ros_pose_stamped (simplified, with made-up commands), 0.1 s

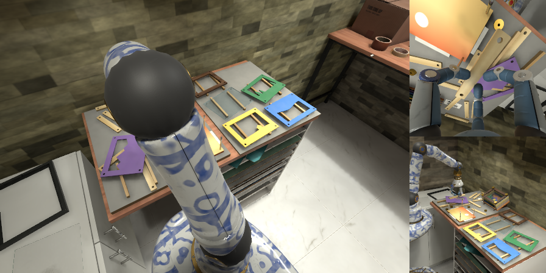R 460 -36 123, 0 -3 -100, 14 99 -2, 24, tips 0 -23 133, 15 10 132, -15 10 132. Base. Camera 0 103 664, 50 -40 -77, -63 -78 0
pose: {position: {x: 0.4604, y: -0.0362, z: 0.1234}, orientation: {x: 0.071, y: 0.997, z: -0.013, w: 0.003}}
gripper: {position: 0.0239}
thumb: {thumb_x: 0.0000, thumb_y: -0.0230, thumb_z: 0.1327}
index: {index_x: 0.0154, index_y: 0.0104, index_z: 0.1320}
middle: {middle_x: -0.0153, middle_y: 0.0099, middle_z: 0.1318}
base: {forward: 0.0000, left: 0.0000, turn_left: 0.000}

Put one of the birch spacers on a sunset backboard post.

pose: {position: {x: 0.4308, y: -0.0596, z: 0.1223}, orientation: {x: 0.074, y: 0.997, z: -0.018, w: -0.003}}
gripper: {position: 0.0089}
thumb: {thumb_x: 0.0000, thumb_y: -0.0188, thumb_z: 0.1301}
index: {index_x: 0.0156, index_y: 0.0084, index_z: 0.1317}
middle: {middle_x: -0.0151, middle_y: 0.0062, middle_z: 0.1308}
